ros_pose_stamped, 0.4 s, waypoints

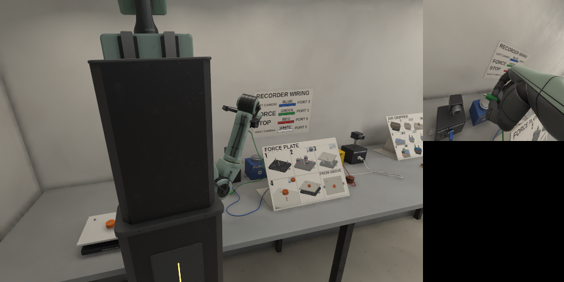R 331 -433 1147, 37 -4 -93, 65 -70 29, 1, tips 23 40 128, 26 67 130, 8 54 76, -14 52 68. Base. Camera -604 28 1480, 90 -27 -34, -30 -95 -3
pose: {position: {x: 0.3305, y: -0.4333, z: 1.1473}, orientation: {x: 0.908, y: 0.373, z: 0.166, w: 0.090}}
gripper: {position: 0.0012}
thumb: {thumb_x: 0.0226, thumb_y: 0.0399, thumb_z: 0.1278}
index: {index_x: 0.0257, index_y: 0.0666, index_z: 0.1303}
middle: {middle_x: 0.0083, middle_y: 0.0539, middle_z: 0.0757}
ring: {ring_x: -0.0142, ring_y: 0.0521, ring_z: 0.0677}
base: {forward: 0.0000, left: 0.0000, turn_left: 0.000}

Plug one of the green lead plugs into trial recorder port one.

pose: {position: {x: 0.3322, y: -0.4480, z: 1.1353}, orientation: {x: 0.923, y: 0.346, z: 0.140, w: 0.090}}
gripper: {position: 0.0000}
thumb: {thumb_x: 0.0233, thumb_y: 0.0474, thumb_z: 0.1248}
index: {index_x: 0.0266, index_y: 0.0589, index_z: 0.1263}
middle: {middle_x: 0.0083, middle_y: 0.0531, middle_z: 0.0763}
ring: {ring_x: -0.0138, ring_y: 0.0515, ring_z: 0.0680}
